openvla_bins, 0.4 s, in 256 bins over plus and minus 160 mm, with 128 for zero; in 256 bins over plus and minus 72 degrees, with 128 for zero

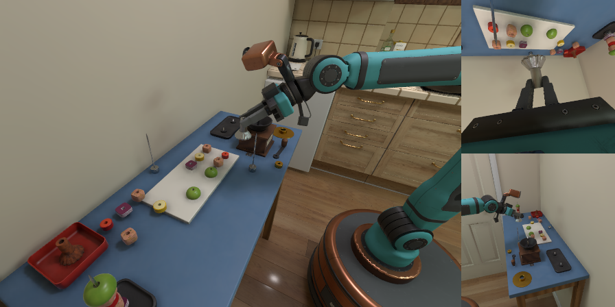R 39 -91 566, -84 46 28, 5 58 -81, 19. Camera 475, 3 -81 -59

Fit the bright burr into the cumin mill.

158 70 186 128 136 134 1
